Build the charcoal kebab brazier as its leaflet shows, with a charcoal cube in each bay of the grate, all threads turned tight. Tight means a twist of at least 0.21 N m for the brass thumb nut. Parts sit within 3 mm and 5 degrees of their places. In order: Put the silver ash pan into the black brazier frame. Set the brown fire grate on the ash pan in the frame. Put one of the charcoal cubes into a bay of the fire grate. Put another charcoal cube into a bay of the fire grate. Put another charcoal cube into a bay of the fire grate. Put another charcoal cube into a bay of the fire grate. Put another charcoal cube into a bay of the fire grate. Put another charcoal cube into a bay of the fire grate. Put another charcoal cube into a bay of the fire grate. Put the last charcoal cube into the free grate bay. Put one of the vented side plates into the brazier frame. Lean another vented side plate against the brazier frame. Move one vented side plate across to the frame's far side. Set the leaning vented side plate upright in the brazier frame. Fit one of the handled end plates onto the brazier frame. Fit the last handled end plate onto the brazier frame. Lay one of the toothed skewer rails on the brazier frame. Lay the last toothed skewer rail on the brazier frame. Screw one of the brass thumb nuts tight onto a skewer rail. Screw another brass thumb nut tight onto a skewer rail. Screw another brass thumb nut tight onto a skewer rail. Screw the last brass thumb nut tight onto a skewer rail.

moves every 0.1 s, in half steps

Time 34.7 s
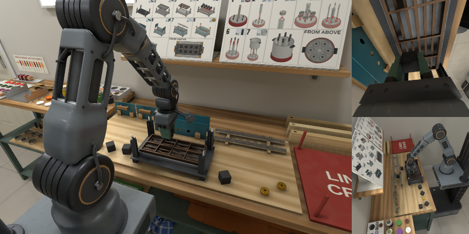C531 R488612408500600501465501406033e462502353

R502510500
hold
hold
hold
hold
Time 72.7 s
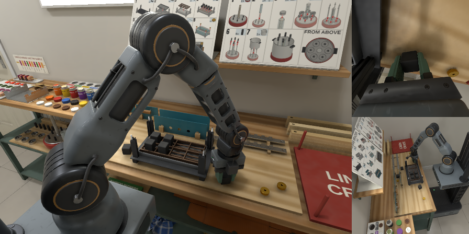C531 R538630369500600501599499517034e492513345

R500484500500500500490
R500466500
R498442500500502500500
R496422502500504500500
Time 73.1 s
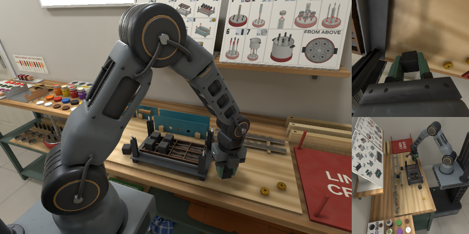C531 R538621369501600501599499516034e489509343

R491406507500510500500
R485398511500518500500
R471404518500524500500
R460414525500528500500
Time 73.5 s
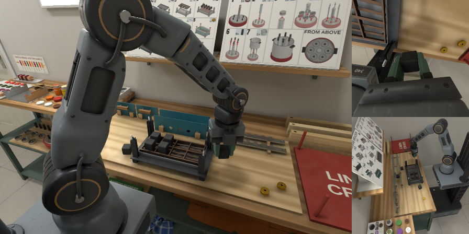C531 R533600372501600501600499502033e476501338

R445428534500530500500
R435446541500530502500
R429468546500528502500
R433492543500524502500
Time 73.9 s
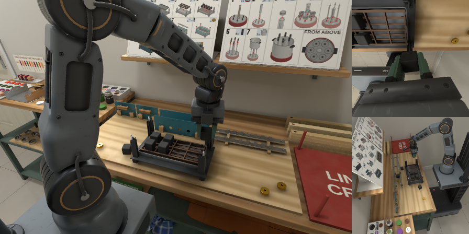C531 R521590380501600501599499483033e464496335

R445524536500522502500
R460550527500522500500
R475576516500516500500
R487588507502510500500
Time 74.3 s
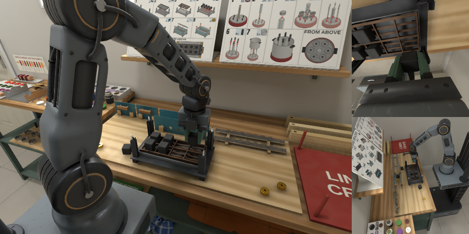C531 R512602386501600500595499468033e464497339

R496576502502506500500
R500552500
R500526500500500500500
hold
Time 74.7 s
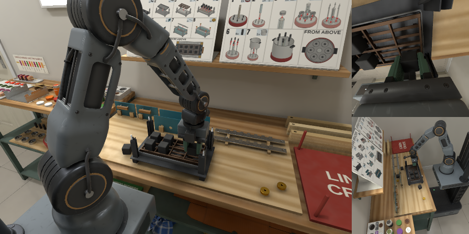C531 R512612386501600501594500466033e470501344

hold
hold
hold
R500514500
R500528500
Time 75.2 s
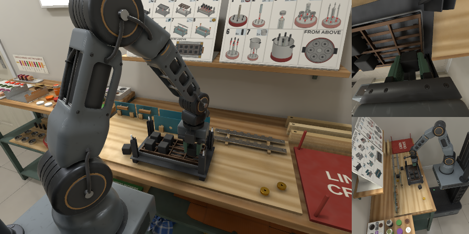C531 R512614386501600501594500466033e470501345

R500530500
R500522498
hold
R500504500
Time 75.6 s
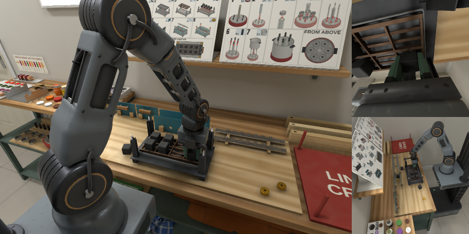C531 R512618386501600501594500466033e473503347

hold
hold
R500498500500500500517
hold
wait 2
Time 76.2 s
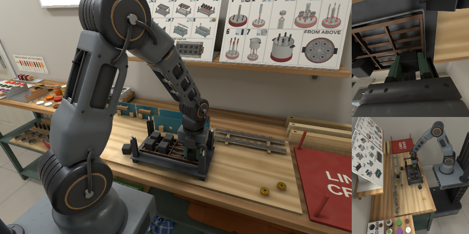C531 R511618386501600501594500466033e473503347

hold
hold
hold
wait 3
R500496500
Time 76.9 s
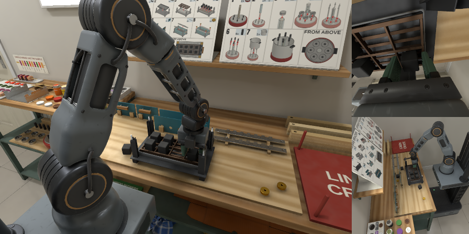C531 R511618386501600501594500466050e473503347

R500482500
R498462500
R492442503
R481430508498498500500
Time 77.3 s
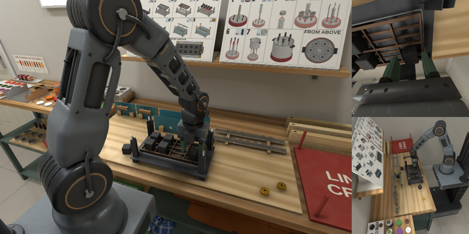C531 R511612386501600501594500466050e469500343

R455440516496496502500
R430456524494494502500
R410472529492490503500
R402482532490488503500
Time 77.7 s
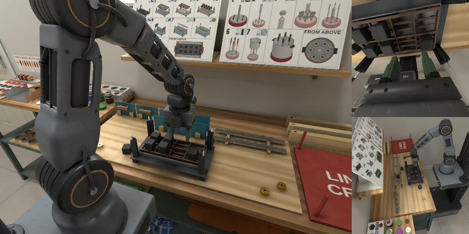C531 R497600391500600497596499470050e459496339

R400488532488488505500
R400488532488486505500
R400488532488486505500
R400490532488486503500
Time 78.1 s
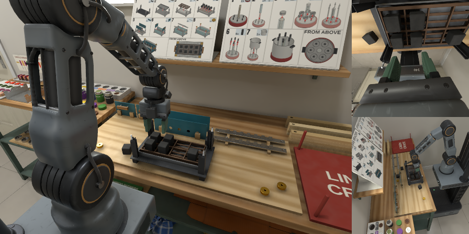C531 R476597397498599488598500480050e453496340

R400490532488486503500
R398492532488486503500
R402502532488488503500
R410516529488488503500
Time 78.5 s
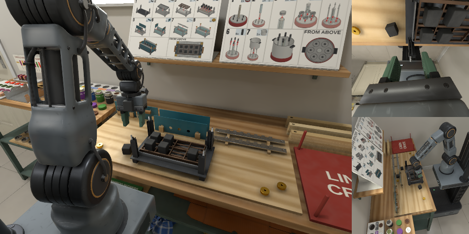C531 R457595403499598481599499489050e449497345

R432536523492492503500
R453556516496494502500
R477576508498498502500
R492586505
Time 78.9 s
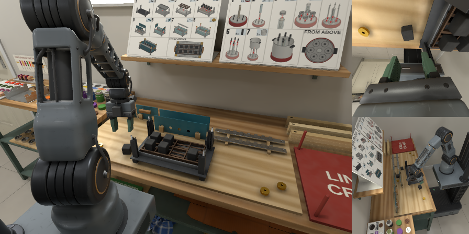C531 R444606407499597475600500494050e446502356

R500574500
R500552500
R500526498
R500508500
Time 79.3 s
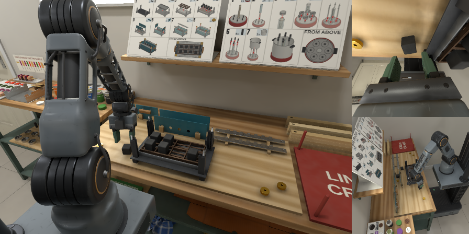C531 R444618407498597475600500494050e446506364

hold
hold
R500512502
R500526502
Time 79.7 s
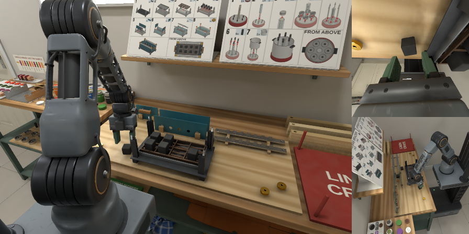C531 R444620407498597475600500494050e446506364

R500538502
R500540500
R500534500
R500524500
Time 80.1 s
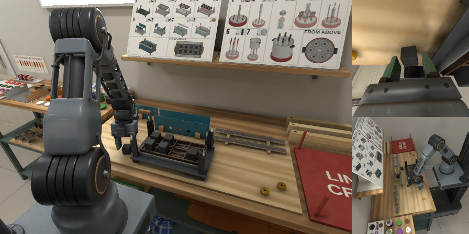C531 R444628407498597475600500494050e446510370

R500512500
R500504500
hold
hold
R500500500500500500477
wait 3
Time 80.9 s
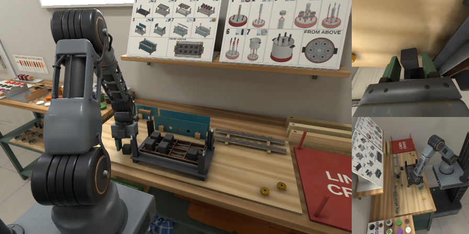C531 R444629407498597475600500494050e446511371

hold
hold
hold
hold
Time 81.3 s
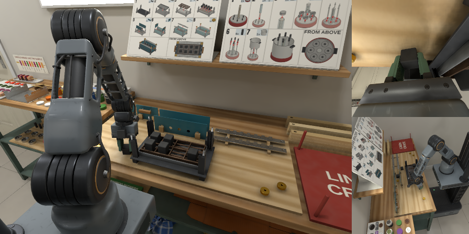C531 R444629407498597475600500494034e446511371

R500490500
R500476500500500500490
R500452500
R500428500
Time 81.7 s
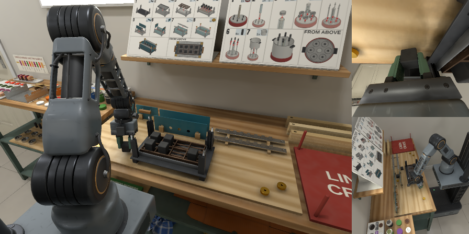C531 R443624407498597475600500494034e446508367

R500410500
R500400500
R508404497
R520418494500502500500
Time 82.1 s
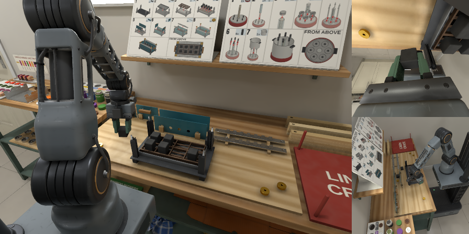C531 R444604407498597476600500494033e446501354

R543442487498504500500
R568468477498508500500
R588490471500512500500
R598504468500514500500
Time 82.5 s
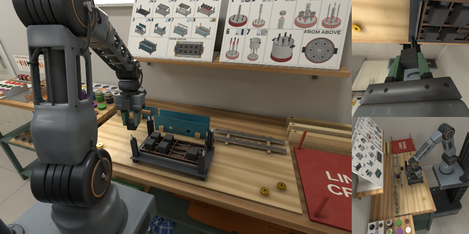C531 R457595403496597476599501489033e450498347

R602510466500516498500
R602512466500516498500
R604514466500516498500
R604518466500516500500
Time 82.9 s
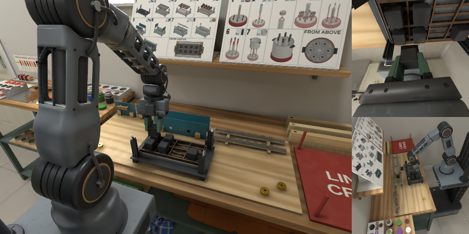C531 R479598396494597476597501477033e457498345

R594530471500516500500
R578546474500514498500
R557554483500510498500
R531552492500506498500
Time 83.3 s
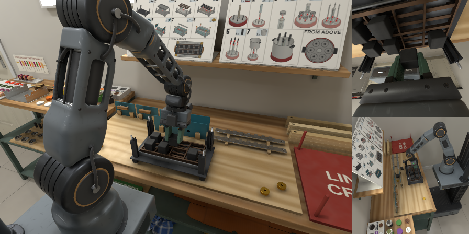C531 R496606390491597477594501467033e465501349

R512538497
hold
R500502500500500500500
R500500500
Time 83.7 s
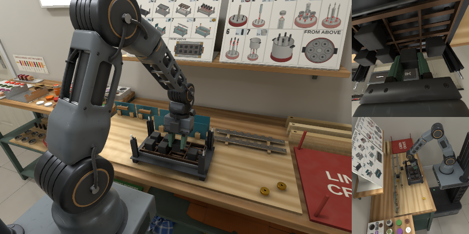C531 R497611390492597477594500466033e468503352

hold
R500508500
R500520500
R500528500
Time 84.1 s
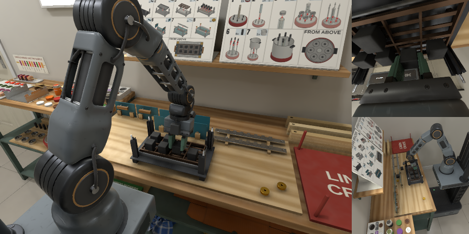C531 R497614390492597477594500466033e468503353

R500528500
R500518500
hold
hold
hold
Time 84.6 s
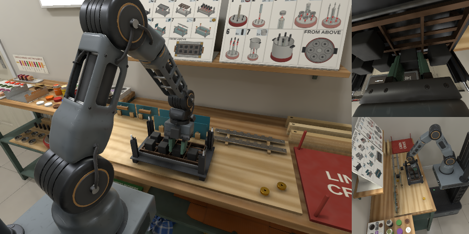C531 R497617390492597477594500466033e470505355

R500500500500500500510
hold
hold
hold
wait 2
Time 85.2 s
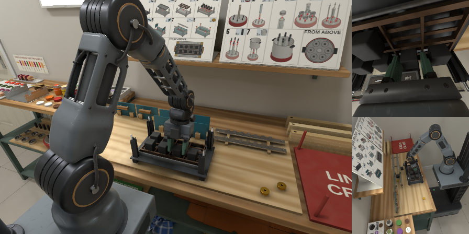C531 R497617390492597477594500466043e470505355

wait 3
R500498500
R500488500
R500468500
R500452506
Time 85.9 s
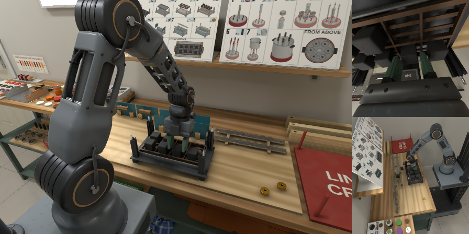C531 R497612390492597477594500466043e469504353

R503442518502500500500
R511448543504500498500
R520464577508500497500
R526480602512500495500
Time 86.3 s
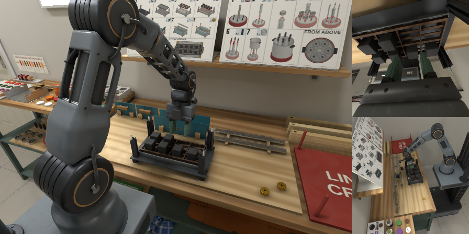C531 R500603402493598481594500466043e467503353

R529486612516500495500
R529486614518500495500
R529488614520500494500
R529490612517500493500
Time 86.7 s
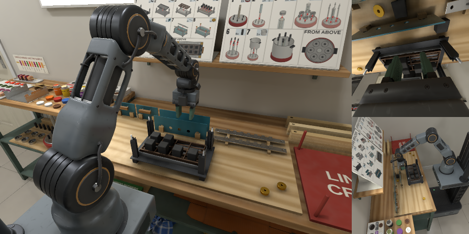C531 R506600426497600493594500466043e470510363

R527490608515500493500
R523500588514500495500
R515514559510500497500
R508518531
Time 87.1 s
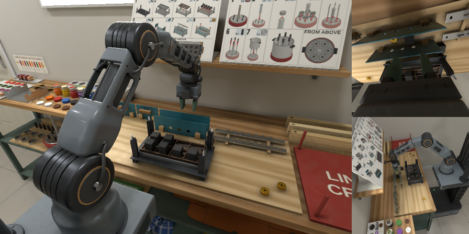C531 R510601442500600501594500466043e473518372

hold
R500504502
R500500500
hold
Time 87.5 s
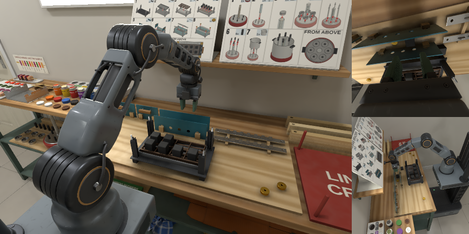C531 R510601443500600501594500466043e474520373

R500508500500502500507
R498522498500504500500
R498538498500504500500
R498554498500506500500
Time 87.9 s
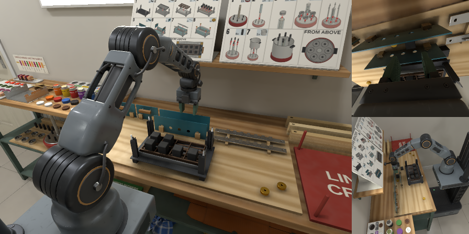C531 R510607443500600501593500464050e474521374

R498562498
R498564498500504500500
R500562500
R500556500
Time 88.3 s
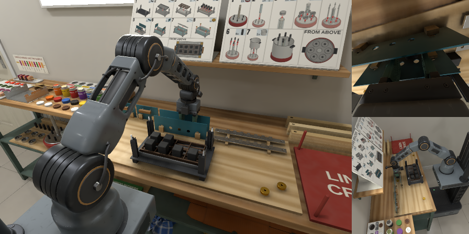C531 R510621443500600501592500461050e476526377

R500546500
R500534498
R500520500
R500508500
